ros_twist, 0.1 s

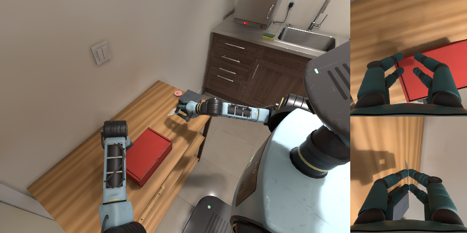R 512 -251 133, 82 0 -57, 57 0 82, 0, tips 18 -7 129, 19 5 131, -19 6 131, -19 -5 130. L 594 99 148, 33 -9 -94, -29 -96 -1, 20, tips 18 18 131, 19 -18 131, -19 -18 131, -19 18 131. Base. Camera 194 278 789, 36 -55 -75, -83 -56 2

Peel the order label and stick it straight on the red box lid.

right_twist: {linear: {x: 0.016, y: 0.232, z: 0.056}, angular: {x: 0.00, y: 0.00, z: 0.00}}
right_gripper: {position: 0.000}
right_thumb: {thumb_x: 0.000, thumb_y: 0.000, thumb_z: 0.000}
right_index: {index_x: 0.000, index_y: 0.000, index_z: 0.000}
right_middle: {middle_x: 0.000, middle_y: 0.000, middle_z: 0.000}
right_ring: {ring_x: 0.000, ring_y: 0.000, ring_z: 0.000}
left_twist: {linear: {x: 0.000, y: 0.000, z: 0.000}, angular: {x: 0.00, y: 0.00, z: 0.00}}
left_gripper: {position: 0.020}
left_thumb: {thumb_x: 0.000, thumb_y: 0.000, thumb_z: 0.000}
left_index: {index_x: 0.000, index_y: 0.000, index_z: 0.000}
left_middle: {middle_x: 0.000, middle_y: 0.000, middle_z: 0.000}
left_ring: {ring_x: 0.000, ring_y: 0.000, ring_z: 0.000}
cmd_vel: {linear: {x: 0.000, y: 0.000}, angular: {z: 0.00}}
